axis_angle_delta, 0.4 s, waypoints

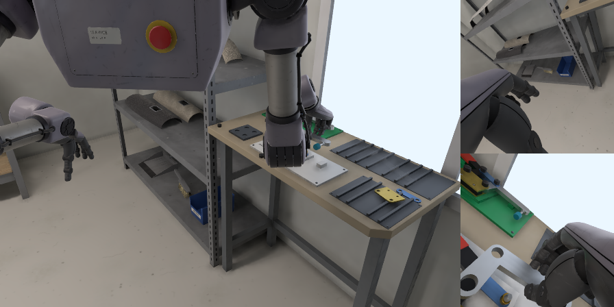R 498 -385 85, 2 -1 -100, 72 -70 3, 19, tips 15 30 124, 22 64 125, 5 64 125, -12 42 56, -28 39 51. L 178 299 115, -1 0 -100, -100 0 1, 96, tips 15 12 123, 26 -105 124, 5 -106 125, -16 -106 122, -40 -102 103. Base. Camera -621 -209 628, 87 9 -49, 10 -100 0

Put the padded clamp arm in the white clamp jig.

right position: 0.3 0.0 0.2; rotation: -0.62 -0.73 -0.29 0.1; gripper: 0.4; thumb: 0.4 3.2 -1.4; index: -0.2 -1.7 -0.6; middle: 0.0 -1.5 -0.8; ring: 0.0 0.1 0.0; little: 0.0 0.0 0.0
left position: 0.2 0.1 0.1; rotation: -0.07 -0.81 -0.58 0.8
base: -3.9 0.7 -3.4
